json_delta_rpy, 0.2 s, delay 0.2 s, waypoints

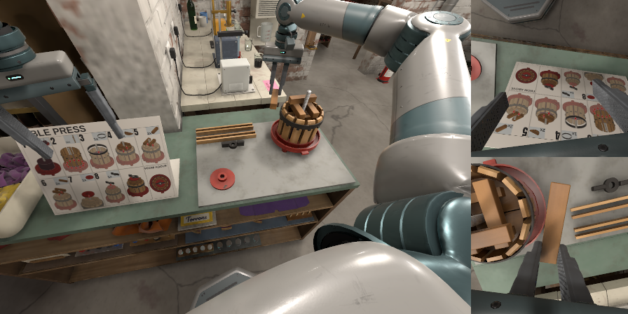R 655 -474 233, 0 0 -100, 61 79 1, 24. L 520 143 334, 0 0 -100, 0 100 0, 128. Base. Camera 126 -35 609, 58 -28 -76, -44 -90 0

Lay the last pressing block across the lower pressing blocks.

{"right": {"position": {"x": -84.6, "y": -36.6, "z": 60.0}, "rotation": {"roll": 0.0, "pitch": 0.5, "yaw": -35.3}, "grip": 0.00}, "left": {"position": {"x": 0.0, "y": 0.4, "z": -0.3}, "rotation": {"roll": 0.0, "pitch": -0.1, "yaw": 0.0}}, "base": {"forward": -0.1, "left": -0.1, "turn_left": 0.0}}
